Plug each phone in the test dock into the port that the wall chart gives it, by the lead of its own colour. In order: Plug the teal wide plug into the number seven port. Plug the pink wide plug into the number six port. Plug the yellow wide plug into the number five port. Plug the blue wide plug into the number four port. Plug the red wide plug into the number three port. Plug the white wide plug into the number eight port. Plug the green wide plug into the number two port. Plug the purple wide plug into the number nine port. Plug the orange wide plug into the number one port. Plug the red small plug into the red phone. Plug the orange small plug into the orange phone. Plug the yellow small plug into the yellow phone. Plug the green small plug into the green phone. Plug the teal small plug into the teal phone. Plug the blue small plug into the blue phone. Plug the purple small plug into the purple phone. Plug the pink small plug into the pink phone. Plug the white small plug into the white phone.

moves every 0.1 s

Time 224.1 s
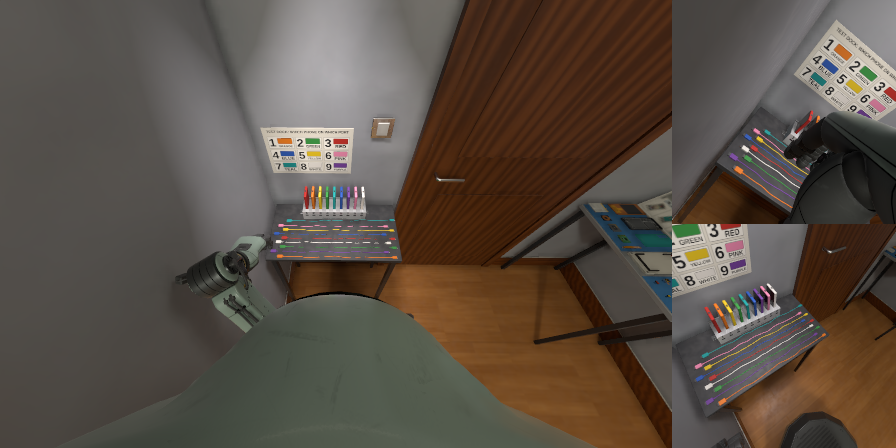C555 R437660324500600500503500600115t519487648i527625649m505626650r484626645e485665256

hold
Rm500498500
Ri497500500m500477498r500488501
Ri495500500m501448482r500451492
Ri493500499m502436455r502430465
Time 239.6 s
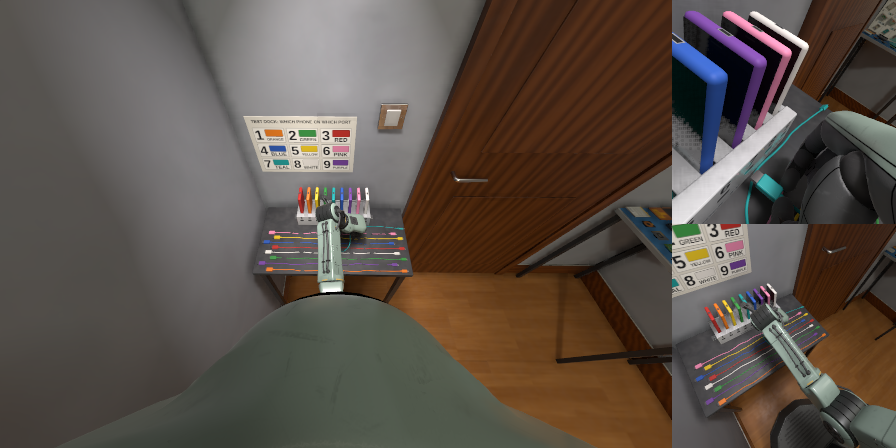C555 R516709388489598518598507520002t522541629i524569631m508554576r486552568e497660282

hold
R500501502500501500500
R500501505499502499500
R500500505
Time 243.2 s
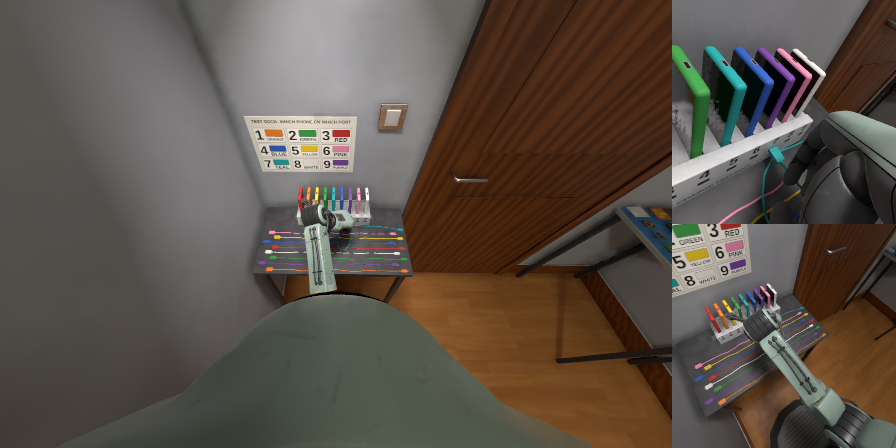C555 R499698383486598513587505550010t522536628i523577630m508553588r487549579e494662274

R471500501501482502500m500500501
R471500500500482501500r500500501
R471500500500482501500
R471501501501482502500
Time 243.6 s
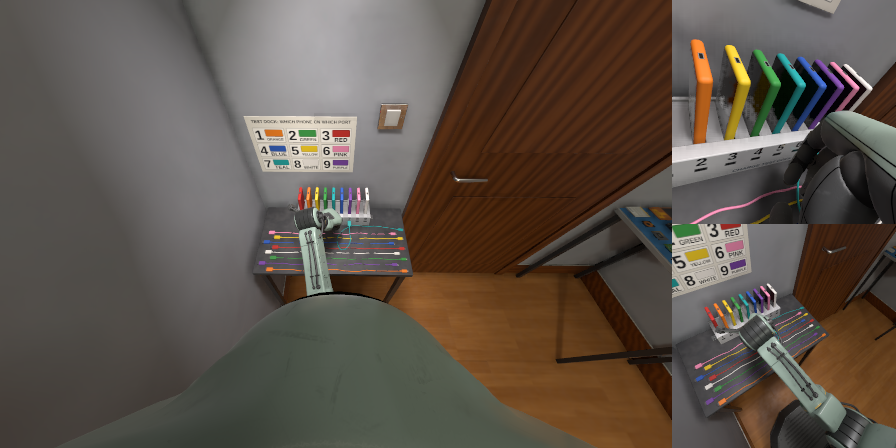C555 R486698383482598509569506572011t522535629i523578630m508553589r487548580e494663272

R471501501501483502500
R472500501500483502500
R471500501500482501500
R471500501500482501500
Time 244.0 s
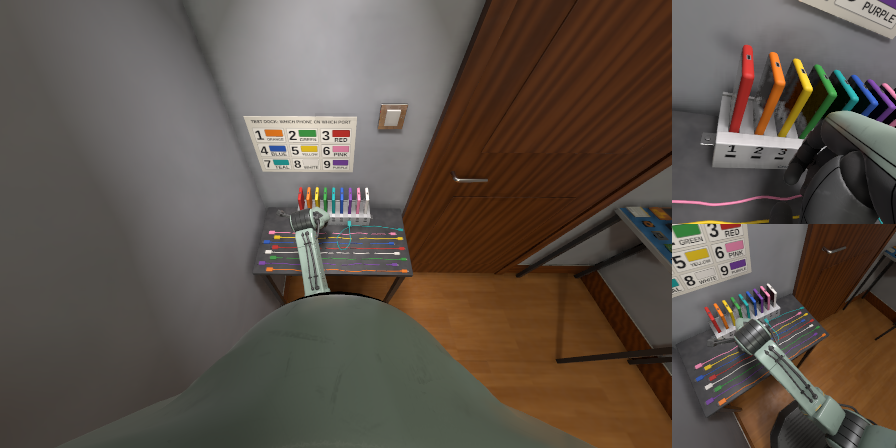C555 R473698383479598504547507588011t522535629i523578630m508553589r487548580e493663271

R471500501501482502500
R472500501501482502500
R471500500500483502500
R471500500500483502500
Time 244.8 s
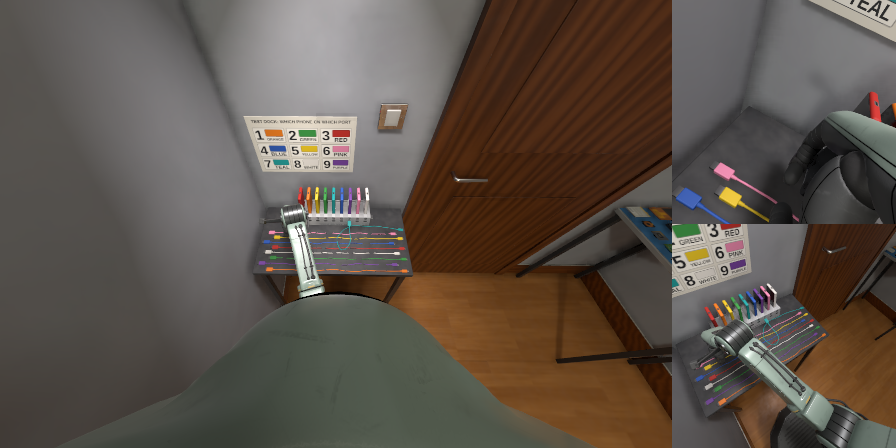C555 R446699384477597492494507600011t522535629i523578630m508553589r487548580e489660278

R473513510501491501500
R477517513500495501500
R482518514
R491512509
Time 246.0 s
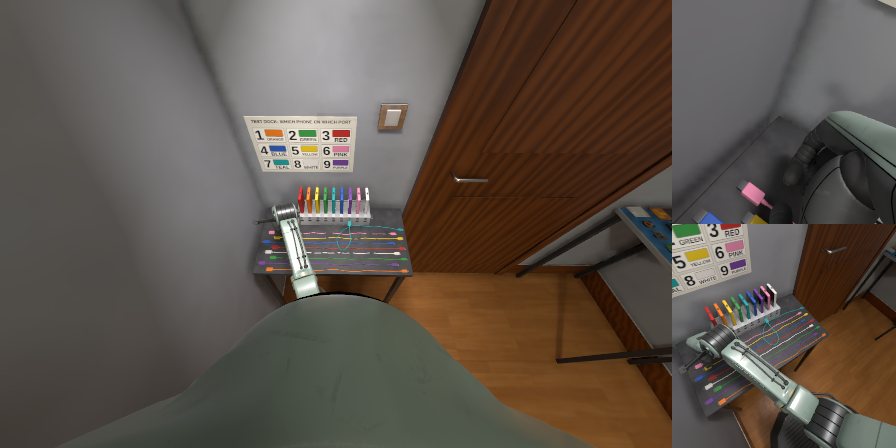C555 R435707390477597490485507599011t522535629i523578630m508553589r487548580e485657286

R500500501
hold
hold
R495509502500499500500
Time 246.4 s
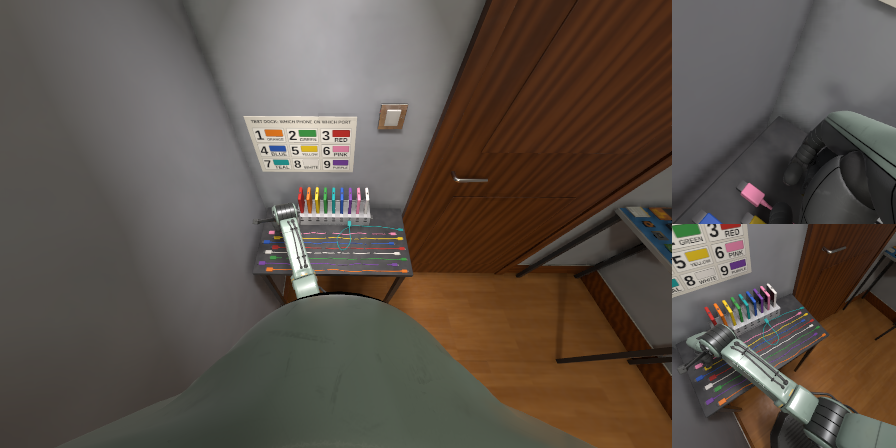C555 R435708391477597490485507599011t522535629i523578630m508553589r487548580e485657286

R490517504500498500500t500503499i500497499m500500498r500500498
R491518504500498500500t500501500i500499500m500500501r500500499
R495515502t500502499i500498499m500500499r500500499
R498514500t500503499i500498499m500500496r500500496
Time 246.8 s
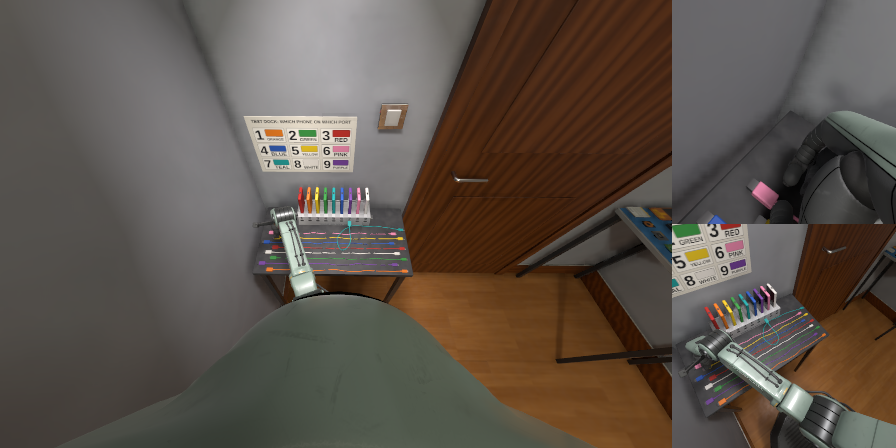C555 R432716392477597489483507598008t522537628i524576630m508553589r487548579e483656288

R500512499m500500496
R500507500t500499501i500501501m500500502r500500502
Rt500497502m500500503
R500504499t500495502
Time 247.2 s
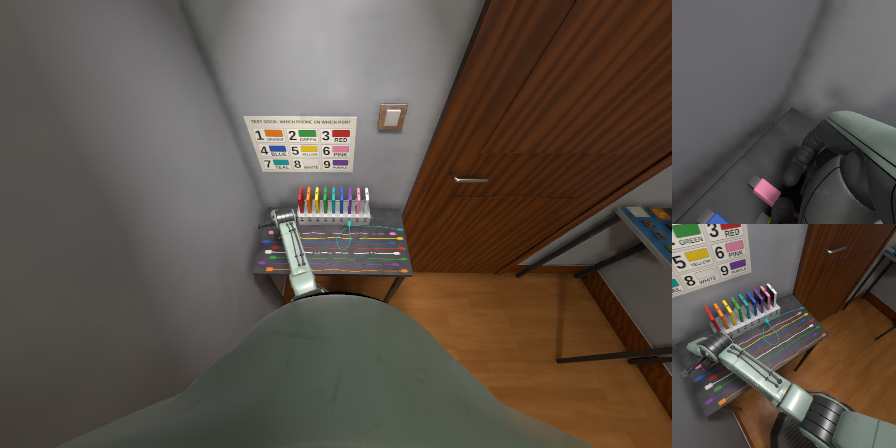C555 R431717393477597489483507598006t523539627i524576630m508552588r487548579e483655289

Rt500495503m500500501
Rt499496503
Rt499500502i500497500
Rt499502501i500495500
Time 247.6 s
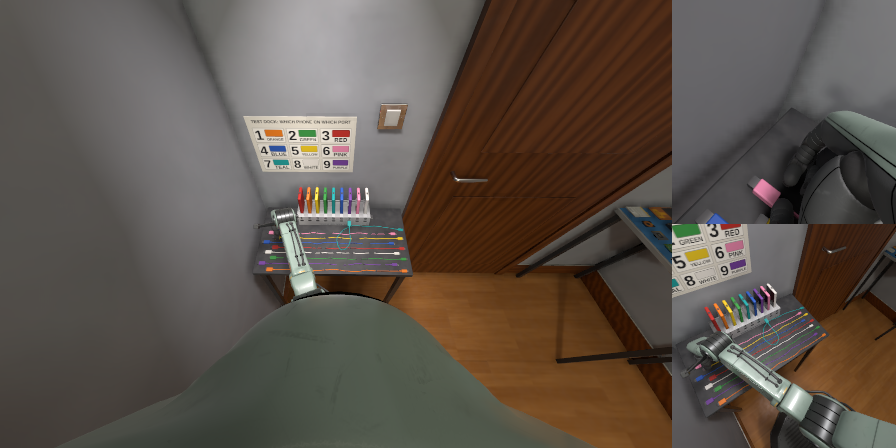C555 R431717393477597489483507598006t523539627i524575630m508552589r487548580e483655289

Rt499503501
Ri501495500
Ri501495500
Rt500495501i501495500
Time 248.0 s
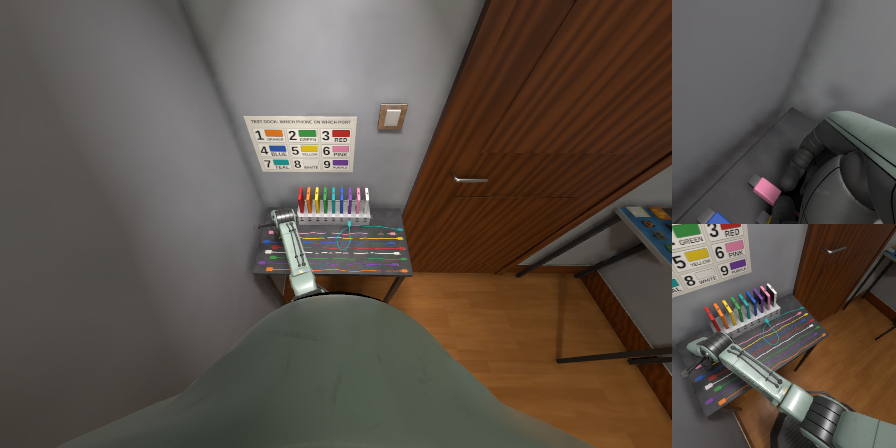C555 R431717392477597489483507598000t523541627i525569631m508552589r487548580e483655289

Ri500495500
Ri500495500
Rt500498502i500500499
Rt500502501i501498499m500500498r500500498
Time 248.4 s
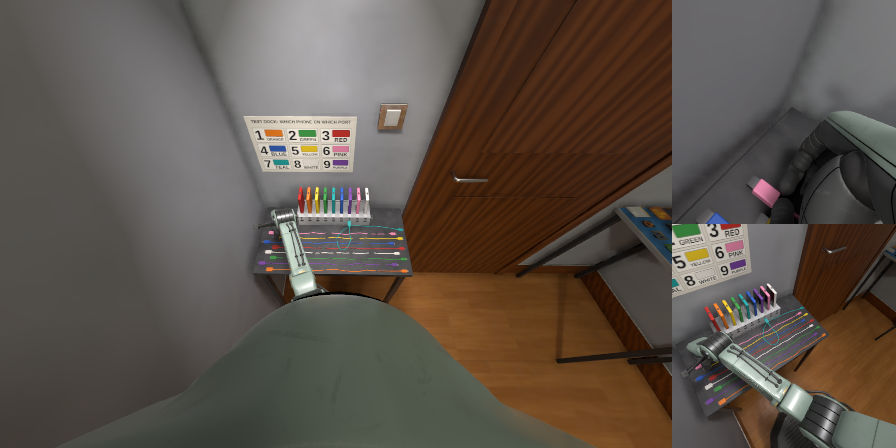C555 R431717392477597489483507598001t523539627i525565630m508552589r487548580e483655289

Rt500503500i501498498m500500496r500500496
Ri500498499
Rt500503501i500497499m500500496r500500496
Rt500502501m500500496r500500497
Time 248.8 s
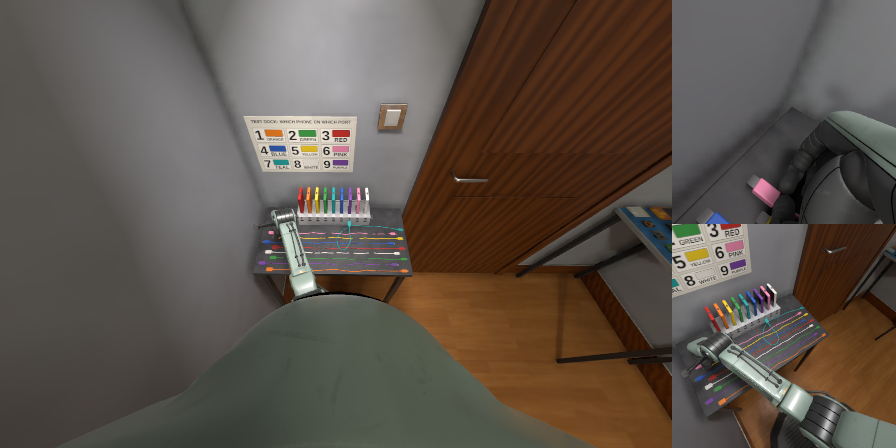C555 R431717392477597489483507598000t523542626i525564630m508552584r487548575e483655289

R500502499m500500496r500500497
R500499499t500501501i501497499m500500496r500501497
R500495499t500501501m500500497r500501497
R500491499i500498500m500501498
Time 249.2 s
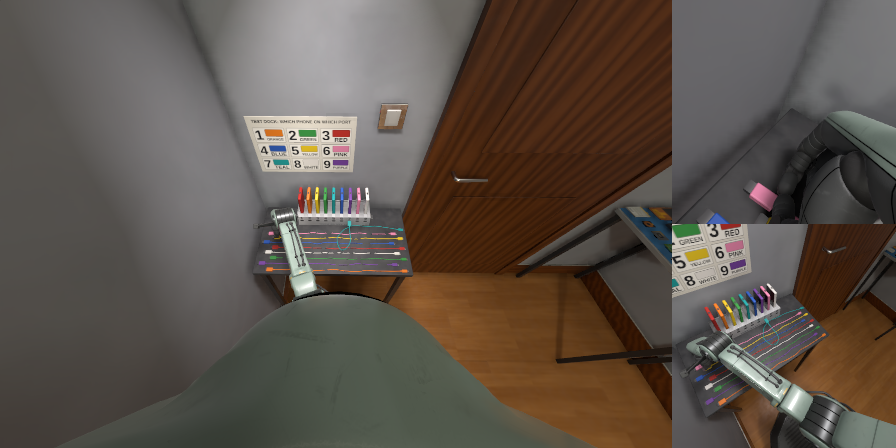C555 R432716392477597489483507598000t523543627i526561629m508553579r487549571e483656288

R500489499t500501500i500498500r500501499
R500490500t500502500
R500492500t500503499i500498499
Rt500503499r500501499
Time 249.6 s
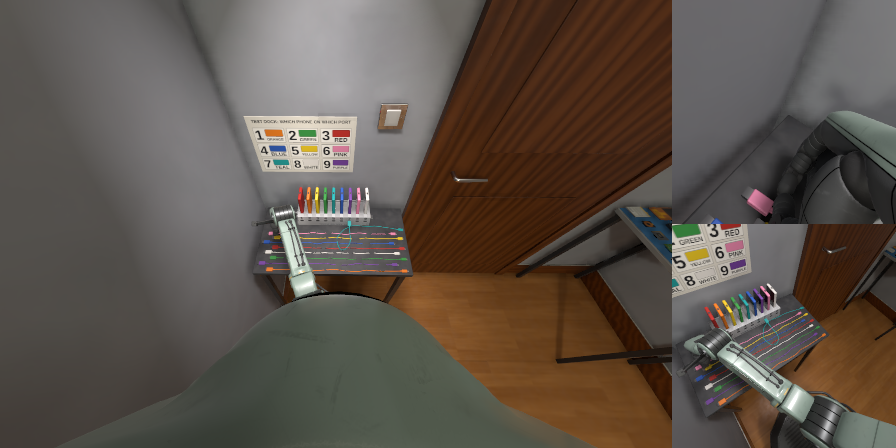C555 R432712392477597489483507598000t523544627i526560629m508553579r487550570e483656288

R500499500t500503499m500500499
Rt500502500i500499500
Rt500501500i500500501m500500501r500499501
Rm500500502r500499502
R505494498t500499500i500502500r500499503
R512485496t500496501i499509500m500501504r500499505
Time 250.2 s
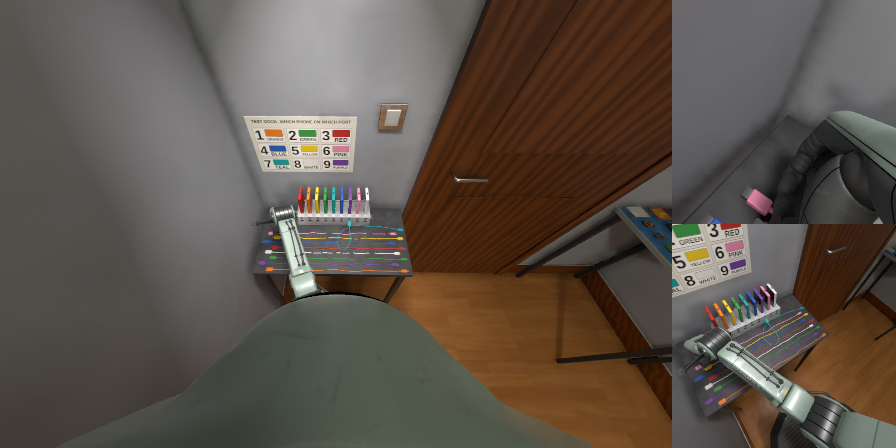C555 R433711391477597489483507598000t523544628i525561630m508553580r487550571e484656287

R511486496t500492502i498514500m500499508r500499507
Rt500492501i498513501m500500506r500499506
R501500500i499508500r500499504
Rm499500503
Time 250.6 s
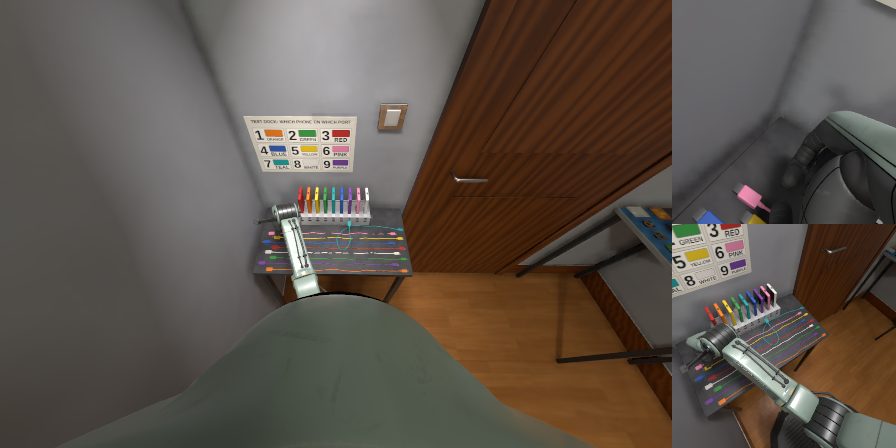C555 R435707391477597490483507598009t522536629i524576631m508553587r487548579e485657286

Rt500500499i500500499r500500501
R495506500500498500500t500501500i500499500
R489514500500495500500
R489517501500496500500
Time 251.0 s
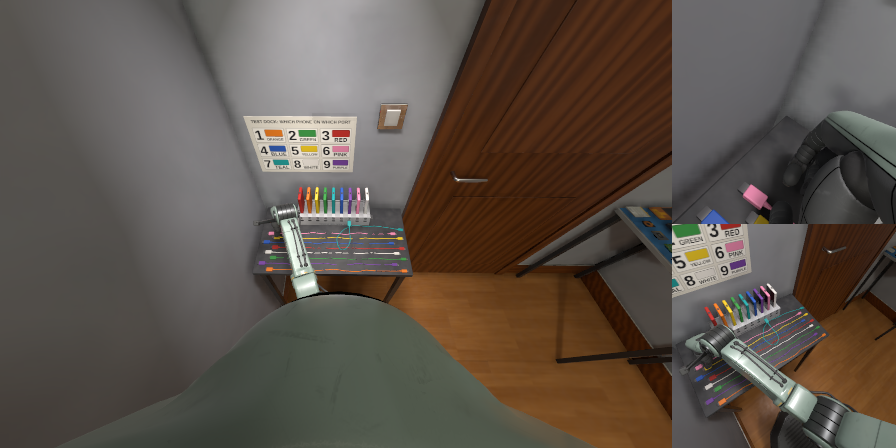C555 R433710391477597488479507598009t522537629i524576630m508553589r487548580e484656287

R493516501500498500500
R497514500
R500513499
R500510499
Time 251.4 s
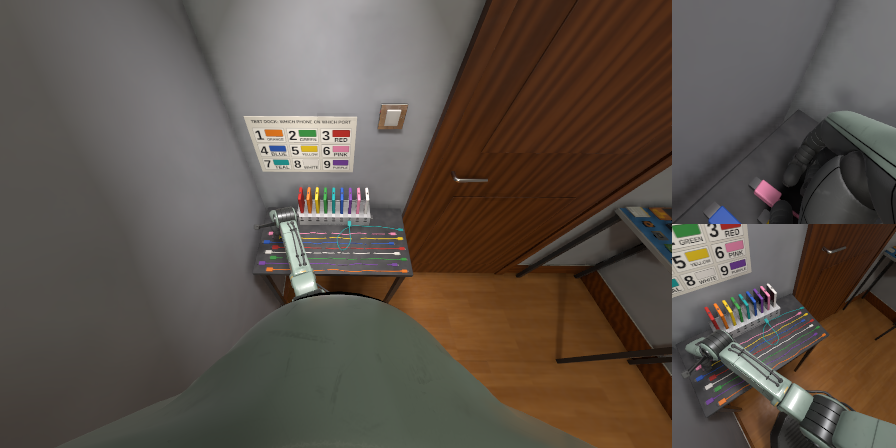C555 R431716391477597488478507597008t523537628i524576630m508553589r487548580e483656289

hold
Rt499499501
hold
hold
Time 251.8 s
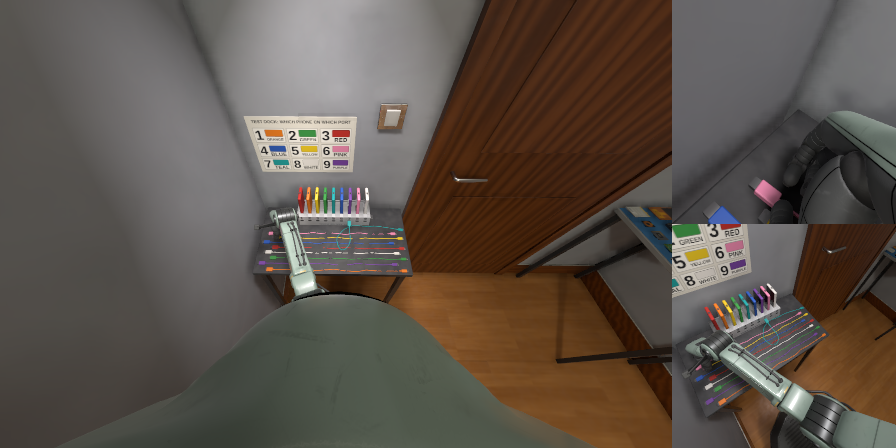C555 R431717391477597488478507597009t523537627i524576630m508553589r487548580e483655289

R501505499t499499502
R501503499
Rt499503501i500496500
Rt499504501i500495500
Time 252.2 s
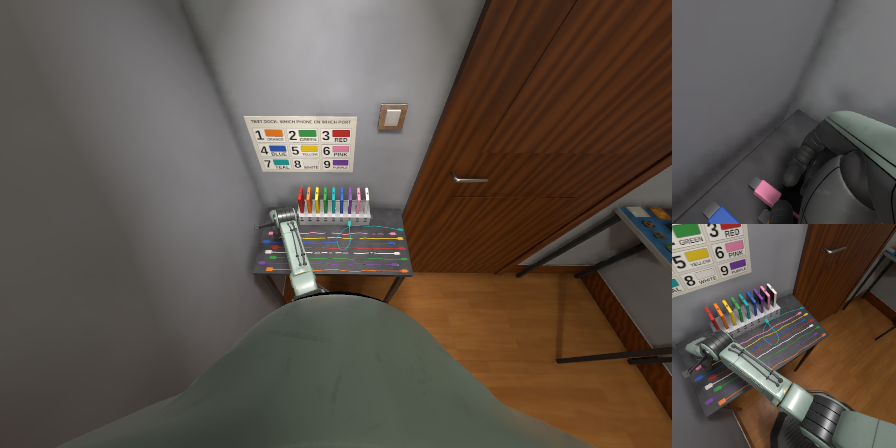C555 R431716391478597488478507597008t523537628i524575631m508553589r487548580e483655289

Ri501495500
Ri501495500
Ri501495500
R500502499t500501501i500495500
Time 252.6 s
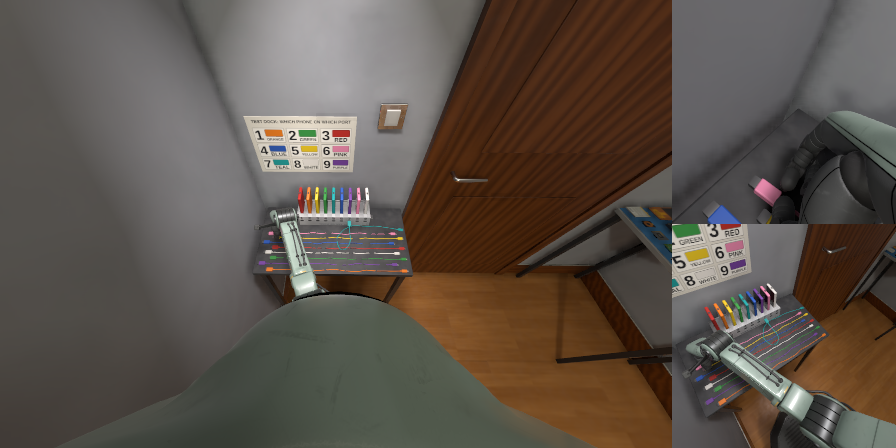C555 R431717391478597488478507597000t522542628i525569631m507553589r487548580e483656289

Rt500497501i500495500
Ri500495500
Rt500501500i500498499r500500499
Rt500504499i500498498m500500496r500500496
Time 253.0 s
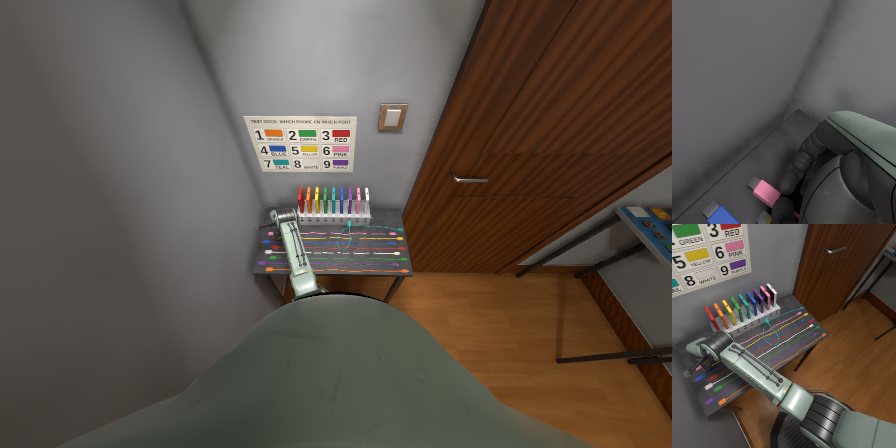C555 R431717391477597488478507597000t522541628i525565631m508553589r487548579e484656288

R500499498t500504499
R500496499t501504499i501496498r500500496
R500492500t500503500m500500496r500500497
R500491500t500502500r500500497
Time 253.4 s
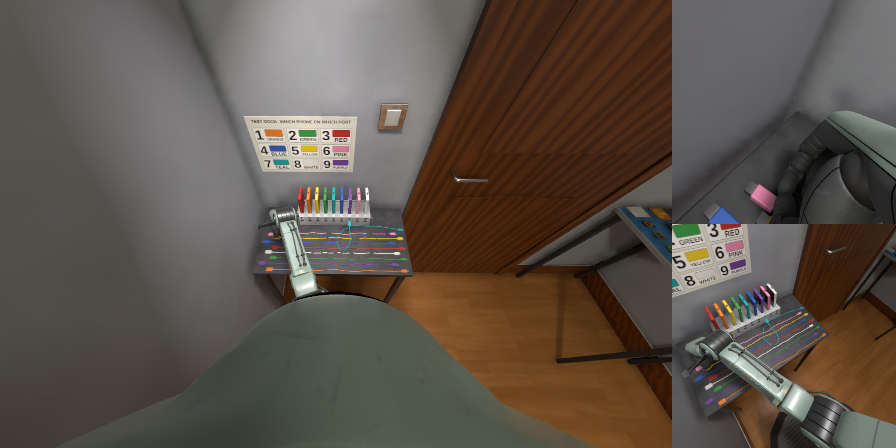C555 R431714391478597488478507597000t523545627i526562629m508553583r487549574e484656288

R500492500t500500502i500500502m500500505r500500505
R500492500t500503501
R500493501t500504501
Rt500505500
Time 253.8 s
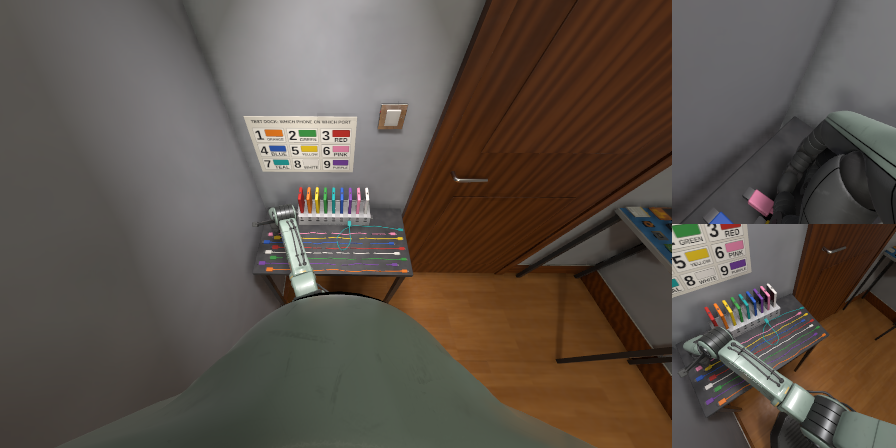C555 R431712391478597488478507597000t522547629i525563631m508553589r487548579e484656288

R500500500t500501499i500498499
Rt500501498i500497498m500500497r500500497
R501499500t500501498
R506492498t500500499i500500499
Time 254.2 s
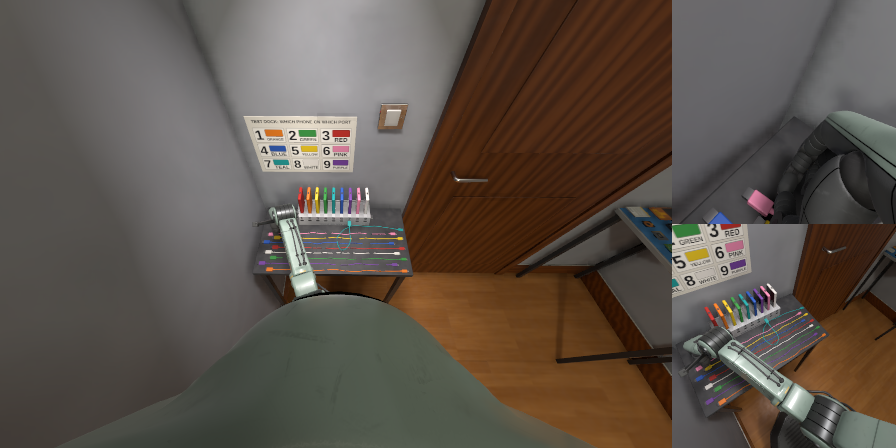C555 R432711391478597488478507597000t522547628i525562631m508553587r487549577e484656288

R513484496t500494501i499508500m500500501r500500501
R511486497t500489502i498514500m500500502r500500503
Rt500490501i498513500m500500502
Rt500494500m500500502
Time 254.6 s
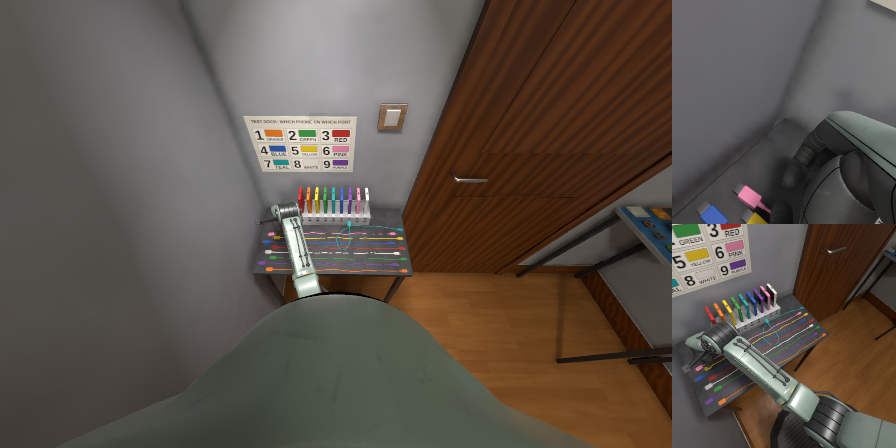C555 R435707390477597488478507597008t522537629i524576630m508553588r487548579e485657287

Rt500498499
R500500500
hold
hold
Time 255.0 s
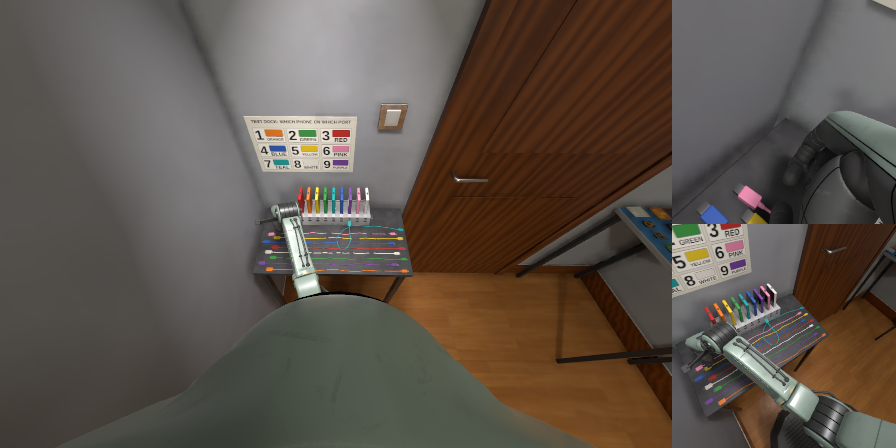C555 R435707390478597488478507597010t522536629i523577630m508553590r487548579e485657287

R501499499
hold
hold
R493508500500498500500t500501500i500499500
R487516500500496500500
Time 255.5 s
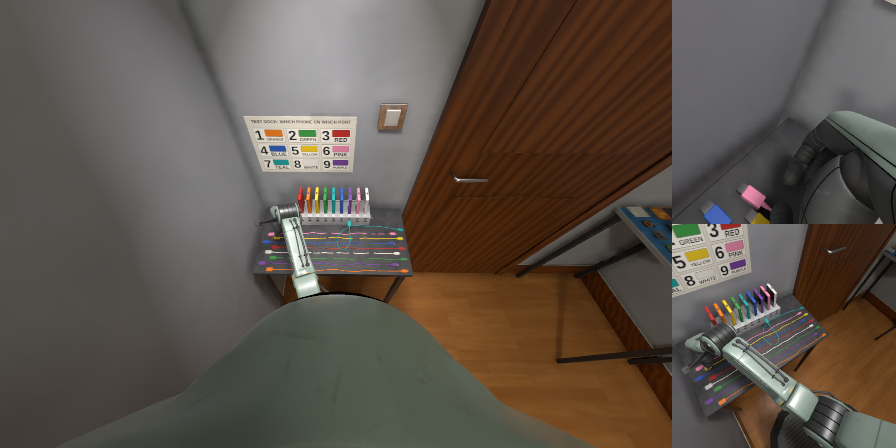C555 R433709389478597487476507597009t522536629i523577630m508553590r487549579e485657287

R489518500500496500500
R494515501
R498513500
R500512499501500500500
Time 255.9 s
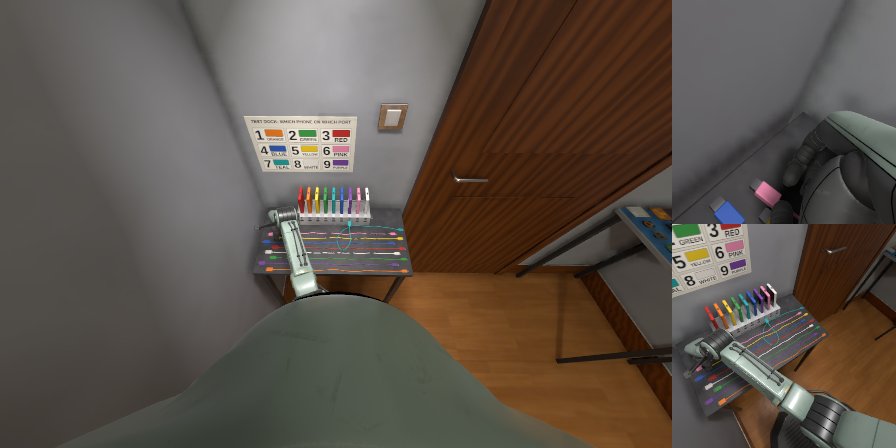C555 R431716390478597487473507596009t522537629i523576631m508553590r487549579e484656288

R501508499
hold
R500503500t500499501
Ri500498500
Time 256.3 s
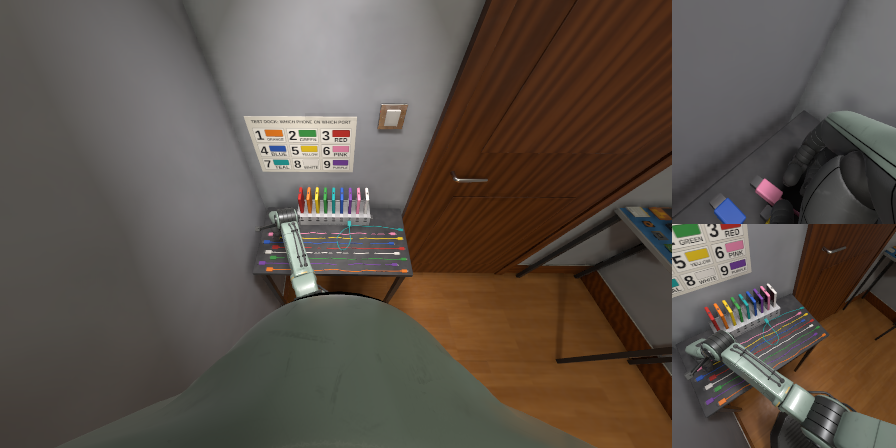C555 R431716390478597487473506596008t522537628i523576631m508553590r487549579e484656288

Rt500503501i501495500
hold
Ri501495500
Ri500495500
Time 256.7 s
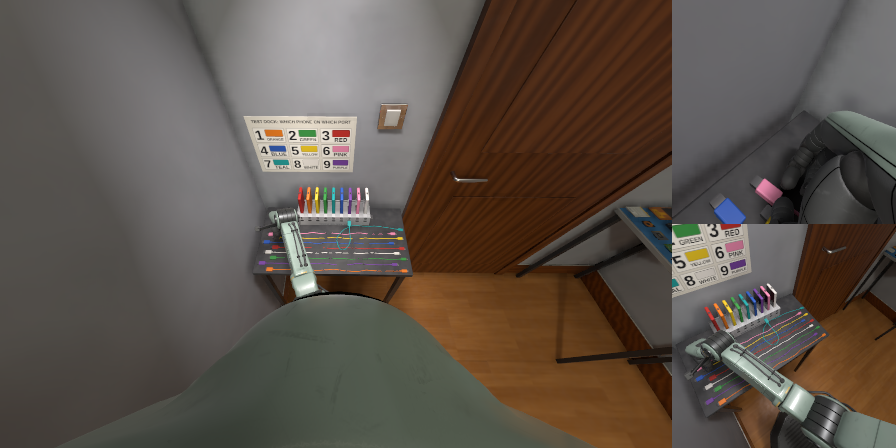C555 R431716390478597487473506596002t523540628i525571631m508553590r487549579e484656288

Ri500495500
Rt499502501i500495500
Rt500503501i501495500
Rt500503501i501495500
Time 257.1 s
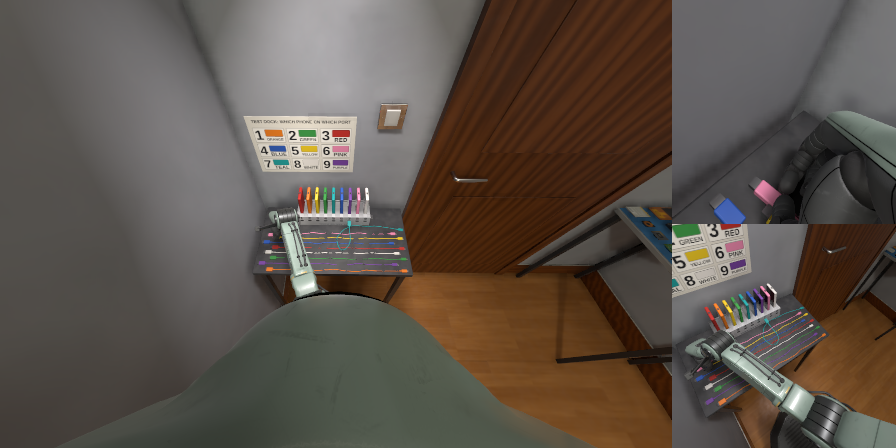C555 R431716390478597487473506596000t523543628i525565631m508553589r487549579e484656288

Rt500503501i500499500
R500502499t500503501
R500498499t500503501
R500494500t500503501
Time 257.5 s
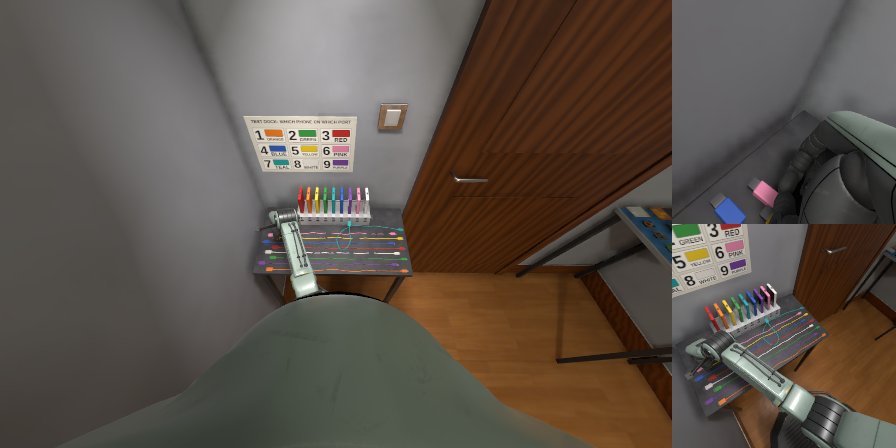C555 R431716389478597487473507596000t523547629i525565631m508553590r487549579e484656288

R500491501t500504500
R500490500t500501499i501497499m500500499r500500499
R500490500t500502498i501495498m500499496r500500496
R500492500t500502498
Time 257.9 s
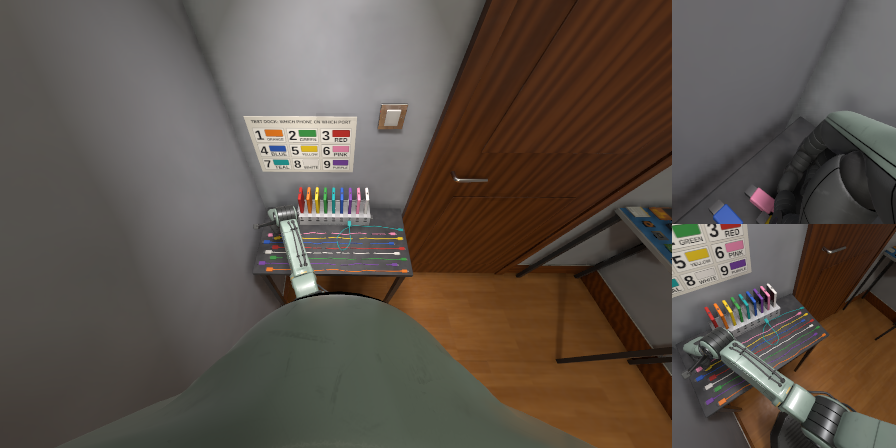C555 R431712390478597488473506596000t523548628i525563631m508552587r487549577e484656288

R500495500i500496498m500500496r500500496
Rm500500496r500500497
Rt500501499i500498499m500500496r500500497
Rm500500496r500501497
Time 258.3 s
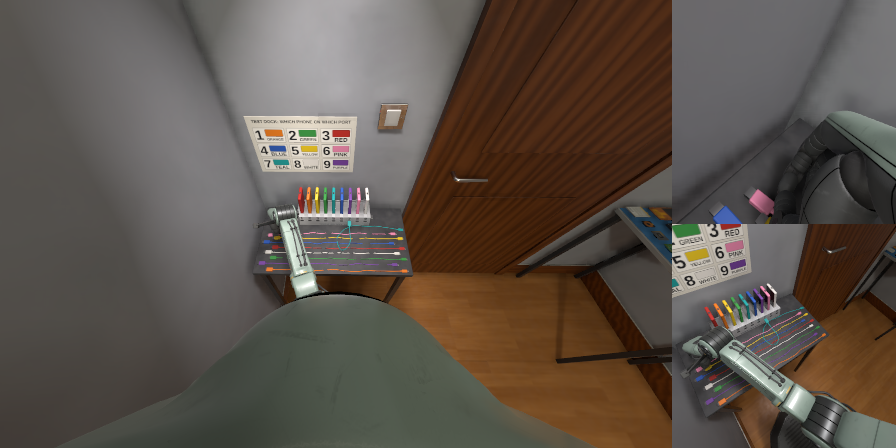C555 R431711389478597487473506596000t522547628i525563631m508552582r487549573e484656287

Rm500501498r500501499
Ri500499499m500501500
Rm500500501
R499500501
hold
